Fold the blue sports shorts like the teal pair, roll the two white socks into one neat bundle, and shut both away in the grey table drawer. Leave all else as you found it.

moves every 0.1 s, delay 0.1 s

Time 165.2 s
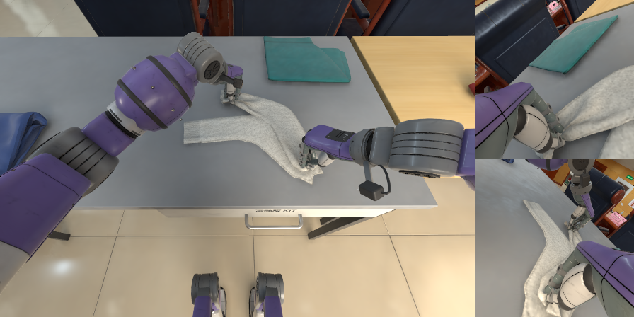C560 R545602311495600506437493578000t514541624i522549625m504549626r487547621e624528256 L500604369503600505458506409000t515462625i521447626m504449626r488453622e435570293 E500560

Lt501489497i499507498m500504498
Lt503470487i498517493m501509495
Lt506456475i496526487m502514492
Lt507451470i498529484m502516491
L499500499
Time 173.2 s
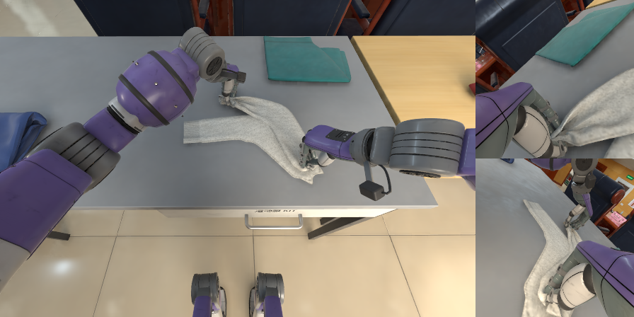C560 R545602311495600506437493578000t514541624i522549625m504549626r487547621e624528256 L497604370500600500469500405015t515471625i521439626m504443626r487440621e436569294 E500560

Lt500493499i500507499m500506499r500505500
Lt500493499i500507499m500507499r500505500
Lt500493499i500507499m500506499r500505500
Lr500505500
Lt500498499i500507498r500505500
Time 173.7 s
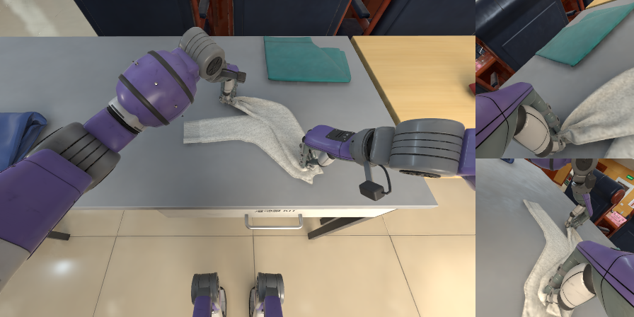C560 R545602311495600506437493578000t514541624i522549625m504549626r487547621e624528256 L497604370500600500469500405003t515467625i521447626m503450626r487448622e437568294 E500560

Lt502480493i499511495m501507496r500505500
Lt504463483i498520490m502512493
Lt506452473i497526485m502515491
hold
hold
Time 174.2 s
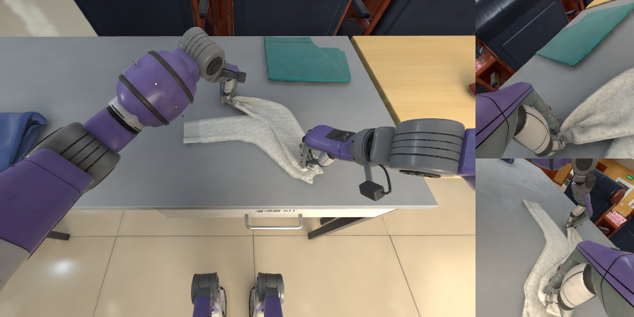C560 R545602311495600506437493578000t514541624i522549625m504549626r487547621e624528256 L497604370500600500469500405001t515465625i521449626m503451626r487453622e437569294 E500560

Li497528485
Lm502516491
Lt506454473
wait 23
L499499499
L498496498
L496492497
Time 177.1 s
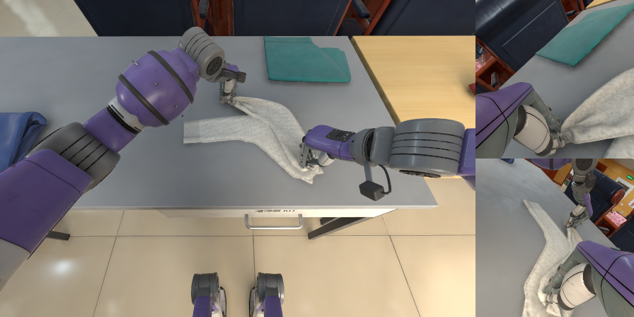C560 R545602311495600506437493578000t514541624i522549625m504549626r487547621e624528256 L497604369500600500469500405001t515465625i521449626m504450626r487453622e436568294 E500560

L496490496
L496489495m502517490
L495489495
L496491497
L498494498
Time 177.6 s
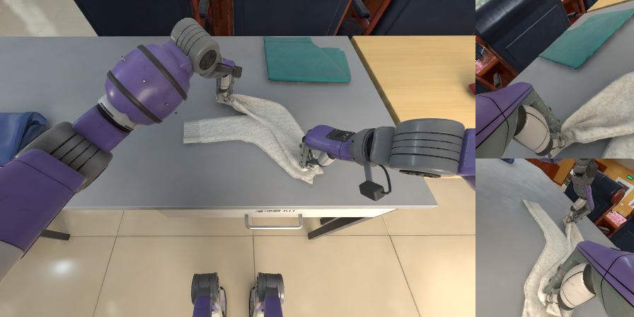C560 R545602311495600506437493578000t514541624i522549625m504549626r487547621e624528256 L494599367500600500469500405000t515464625i521448626m504450626r487453622e433567294 E500560

L499497499
hold
hold
hold
R500499500 L498498498500499500500
R500498500 L496496496500498500500
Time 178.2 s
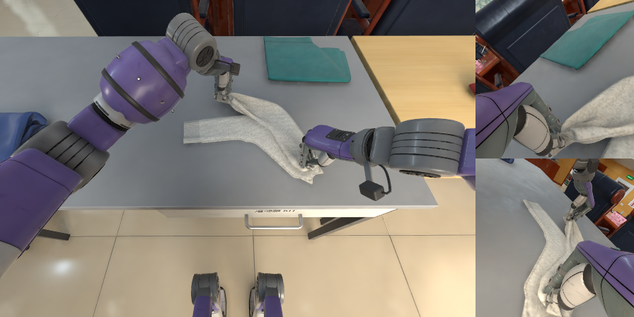C560 R545602311495600506437493578000t514541624i522549625m504549626r487547621e624528256 L494597366500600500470500405000t515464625i521448626m504450626r487453622e432567294 E500560

R500496500 L492495493500498500500
R500495500 L490494491500497500500
R500495500 L489493490500497500500
R500496499 L489493489500496500500
R500497499 L490495489499496500500
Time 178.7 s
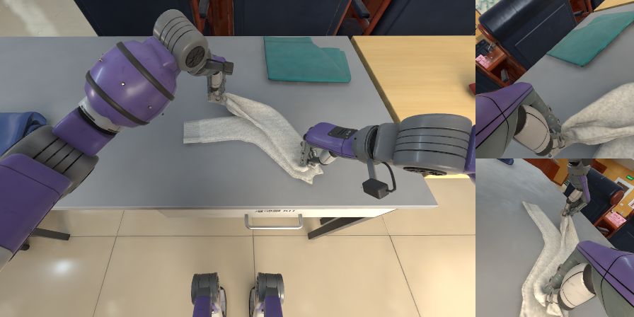C560 R545599310495600506437493578000t514541624i522549625m504549626r487547621e625528255 L488594362500600501475501403000t515464625i521448626m504450626r487453622e427568291 E500560

R500497499 L489496488499496500500
L489497488500497500500e487499494
R500499499 L489498488500497500500
L490499488499496500500
L490501487500495500500
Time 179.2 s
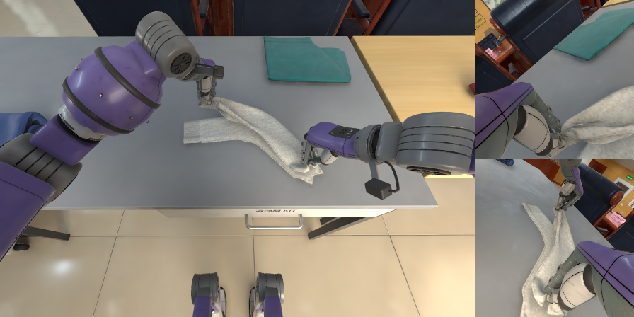C560 R545598310495600506437493578000t514541624i522549625m504549626r487547621e625527255 L482592355500600500482500402000t515464625i521448626m504450626r487453622e421568288 E500560

L490502487500495500500
R501501499 L489503487500495500500
L490503487499495500500
R501501499 L491504487499495500500
R500501499 L491504488500495501500
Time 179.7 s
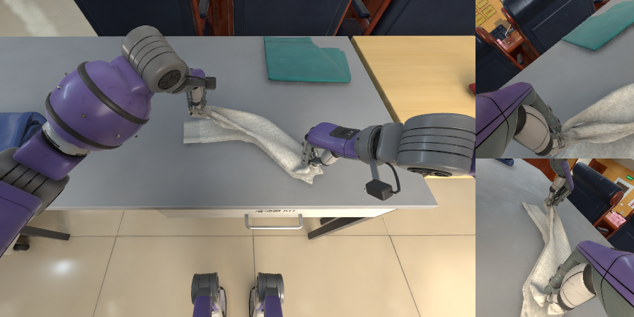C560 R545599310495600506437493578000t514541624i522549625m504549626r487547621e625528254 L476594347500600500493500400000t515464625i521448626m504450627r487453622e416571282 E500560

R500502499 L491505487500495501500
R501503499 L492506487500495500500
R502503499 L493507487500494500500
R501504499 L494509488500494500500
R501506498 L495511489499494500500
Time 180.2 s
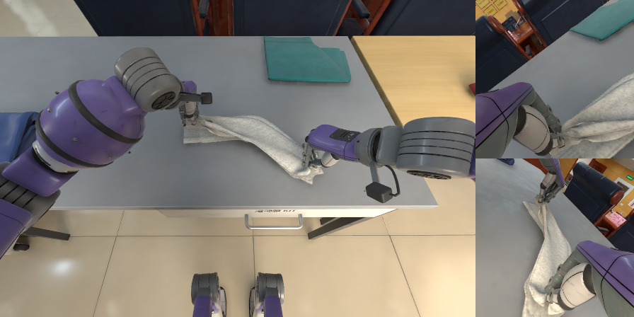C560 R545600309495600506437493578000t514541624i522549625m504549626r487547621e625528254 L473597341500600501502501400000t515464625i521448626m504450627r487453622e412573277 E500560

R501505499 L497510493499495500500
R500503500 L498507495500497500500
hold
L499501499
hold
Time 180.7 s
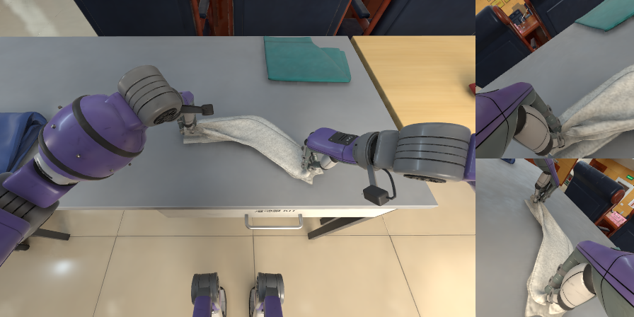C560 R545602309495600506437493578000t514541624i522549625m504549626r487547621e625529254 L471601338500600500507500400000t515464624i521448626m504450627r487453622e412575275 E500560

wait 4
R500500499
hold
hold
hold
L501502501
R500501500 L503505502
L503506502
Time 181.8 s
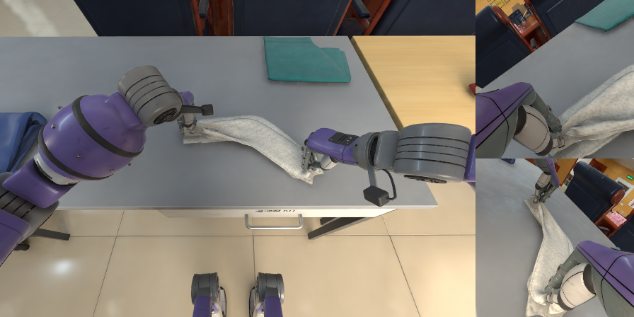C560 R545602309495600506437493578000t514541624i522549625m504549626r487547621e625529254 L472601339500600500507500400000t515464624i521448626m504450627r487453622e412575275 E500560

R500501500 L503505502
R500501500 L502504502
hold
hold
hold
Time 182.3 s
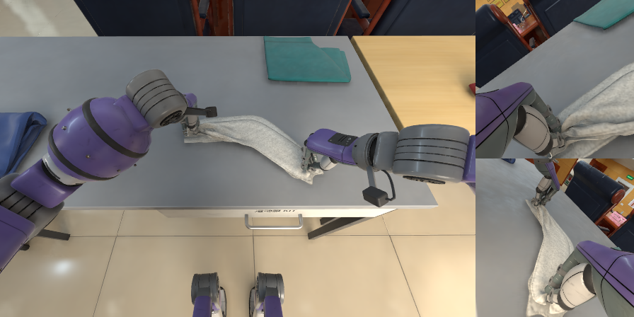C560 R545602309495600506437493578000t514541624i522549625m504549626r487547621e625529254 L473603340500600500507500400000t515464624i521448626m504450627r487453622e413576275 E500560

R501500499t506539477i496476487m501488492r500502501 Lt505460478i497524488m502513492r500497501
R502500499t503517491i498494496m500502497r500510501 Lt502483493i499502498m500495498r499487502
R502500498t501490499i499515500m500517500r499519501 Lt500514500i500476501m501479500r498470501
Rt501479501i499521501m500520501r500519500 Lt500527500i499471499m502469499r500472500
R501500498t502475501i500522499m500518499r501511499 Lt500533500i500473498m502476499r501482499
R502500498t500485501i500512499m500510499r501509499 Lt500519500i500486498m501485499r502489498
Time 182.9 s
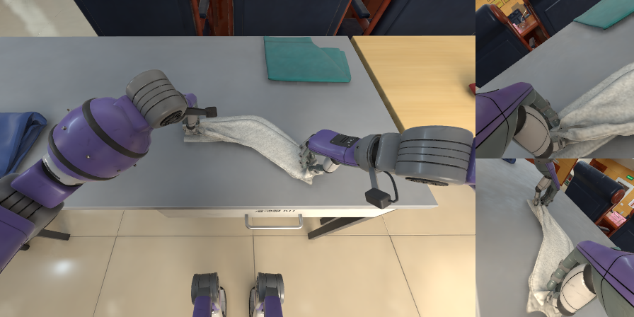C560 R546602308495600506437493577022t515529624i521566626m504566626r487566622e625529253 L473603340500600500507500400040t515480625i521425626m503425626r486424623e413576275 E500560

Rt500496500i500503499 Lt500505500i500495500
R501500499 Lm500498500
R501500498 Li500501500r500498500
R502500498 L500501500i500501500
R502500498
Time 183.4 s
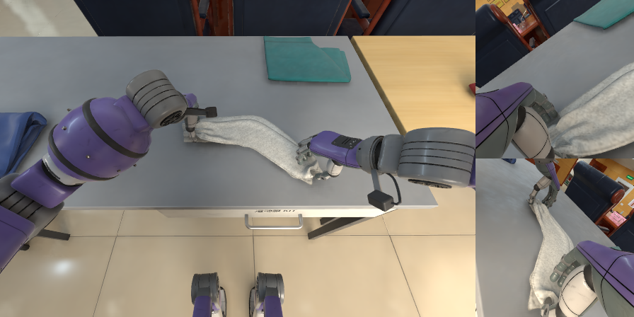C560 R547602307495600506437493578037t515521624i521572625m504573625r488572621e626529251 L473603340500600500507500400059t515490625i521417625m504416625r488416621e413576275 E500560

hold
R501500499
hold
R500499500
R500497500
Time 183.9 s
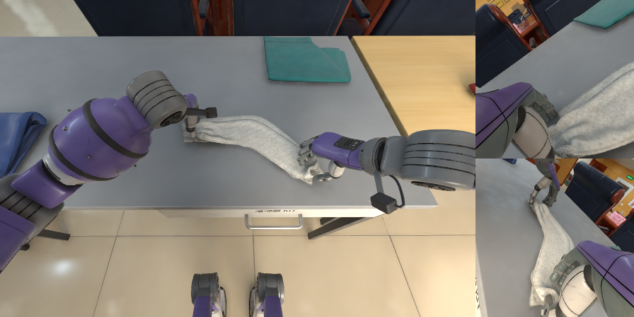C560 R547602306495600506437493577037t515521624i521572625m504573625r488572621e626529250 L473603340500600500507500400059t515490625i521417625m504416625r488416622e413576275 E500560

R501495501499499499500
R502493502498499498500
R502490503498500498500
R502487503
R502484502498500499500 L500496500
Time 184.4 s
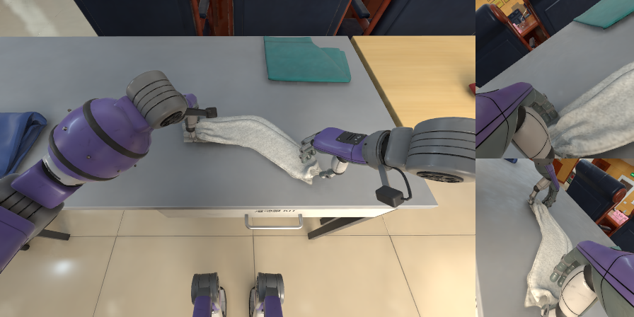C560 R548597307498600503437496577037t515521624i521572625m504573625r488572621e626527250 L473603339500600500507500400059t515490625i521417625m504416625r488416622e413576275 E500560

R502482502498500499500 L500491499
R501481503498500499500 L500485500e499493507
R501481503498500498500 L500480500e499491509
R502482502498500498500 L500474500e501490511
R502484502 L500471500
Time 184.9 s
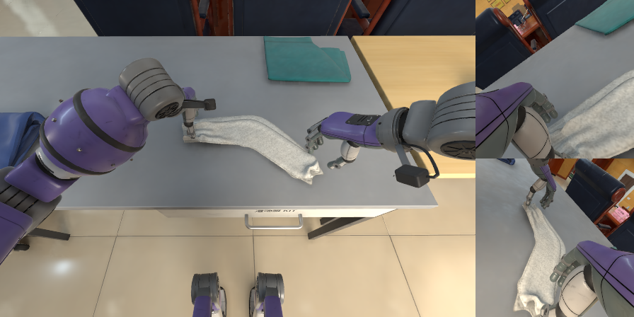C560 R549588308500600500437500577037t515521624i521572625m504573625r488572621e626524249 L473596339500600500507500400059t515490625i521417625m504416625r488416622e413573279 E500560

R501491501499500499500 L500481500
R500497501 L500494500
hold
hold
hold
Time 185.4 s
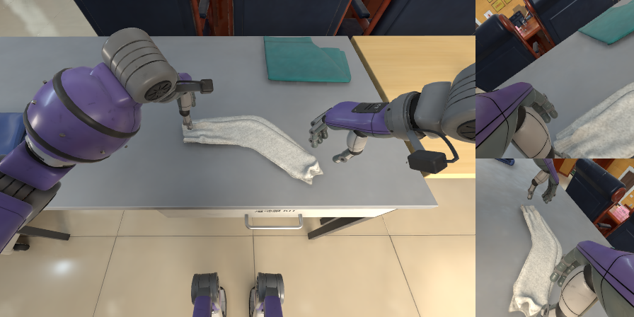C560 R550585309501600499437502577037t515521624i521572625m504573625r488572621e626524250 L473589339500600500507500400059t515490625i521417625m504416625r488416622e414571281 E500560

hold
Re500504498
hold
Re501508497
R500500500e500510497
Re500512497
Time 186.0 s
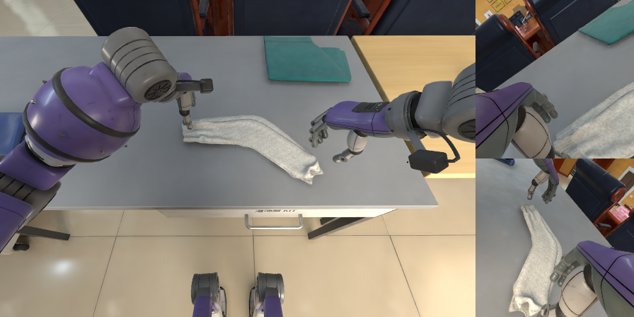C560 R550584309501600499437502577037t515521624i521572625m504573625r488572621e626526249 L473589339500600500507500400059t515490625i521417625m504416625r488416622e414571281 E500560

hold
Re500507498
hold
Re500509498
hold
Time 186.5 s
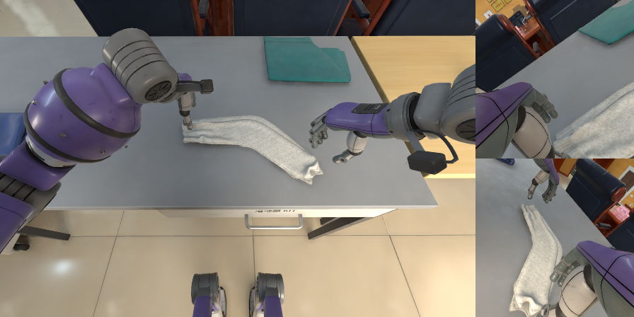C560 R550585309501600499437502577037t515521624i521572625m504573625r488572621e626531248 L473589339500600500507500400059t515490625i521417625m504416625r488416622e414571280 E500560

Re500509498
hold
Re500510498
Re499513498
Re499514498
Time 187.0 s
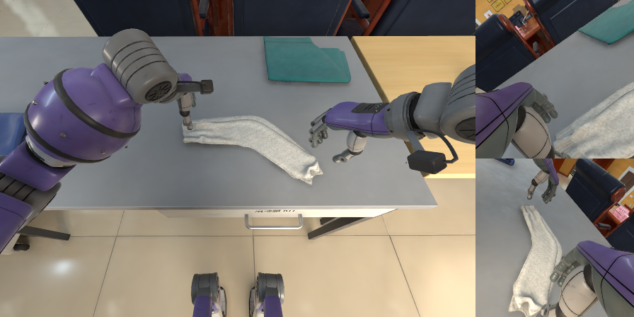C560 R550585309501600498437502577037t515521624i521572625m504573625r488572621e626537247 L473589339500600500507500400059t515490625i521417625m504416625r488416622e414571280 E500560

Re499512498
R500500500e498514498
R502500501e499509497 L503498500500502500500
R504500502500501500500 L506497499500506500500
R508499503500502500500 L511495498500511500500
